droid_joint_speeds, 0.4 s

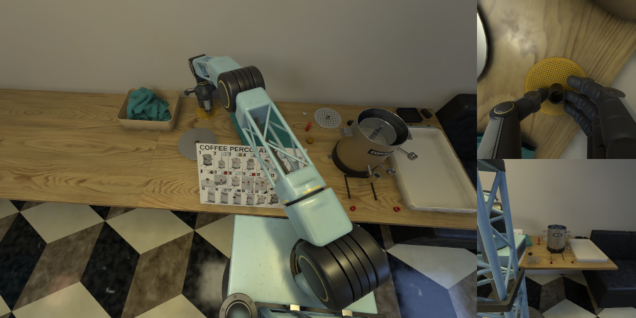R joints -29 77 3 42 -4 59 11, 861 465 30, 3 1 -100, 93 36 3, 33, tips 0 -29 176, 30 27 178, 0 27 178, -30 27 178. Torso joints 571. Base. Camera 7 209 925, 50 4 -86, 8 -100 0

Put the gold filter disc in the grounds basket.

[0.00, 0.00, 0.00, 0.00, 0.00, 0.00, 0.00, 0.80, 0.000, -0.006, 0.000, 0.000, -0.009, 0.000, 0.000, 0.006, 0.000, 0.000, -0.008, 0.000, 0.000, 0.000, 0.000, 0.000]
